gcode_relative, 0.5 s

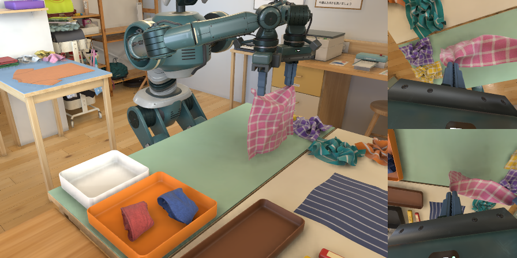R 539 -176 255, -1 1 -100, -36 93 1, 2. L 535 -1 244, -1 0 -100, -48 -88 0, 2. Base. Camera 1028 -982 565, -62 66 -42, 73 69 -1

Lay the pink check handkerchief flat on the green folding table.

T1 G91 G1 X-25.5 Y-0.2 Z-26.4 A-0.1 B-0.1 C2.8 S1.8
T2 G91 G1 X-24.2 Y-0.1 Z-25.1 A0.0 B0.0 C0.0 S1.8
